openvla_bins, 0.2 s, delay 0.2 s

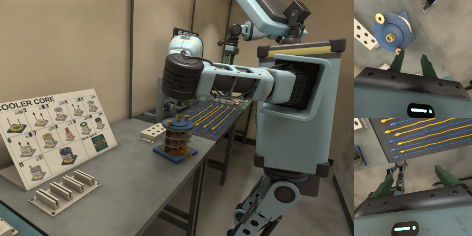R 320 -321 1296, -9 94 32, 46 -25 85, 110. L 31 -71 852, -9 94 32, 23 34 -91, 44. Base. Camera 493, 9 -94 -32

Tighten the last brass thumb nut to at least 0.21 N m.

done
